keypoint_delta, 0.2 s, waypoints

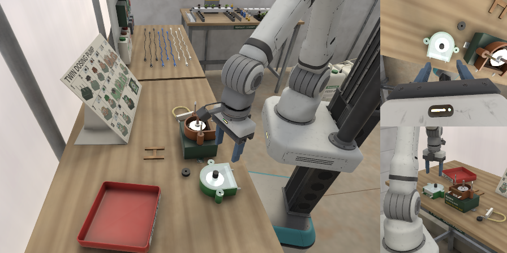R 116 433 424, 0 100 0, -50 0 86, 64. Base. Camera 575, 2 64 77, 100 -3 0

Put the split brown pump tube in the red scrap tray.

R494465529492500547508500456 B500500500
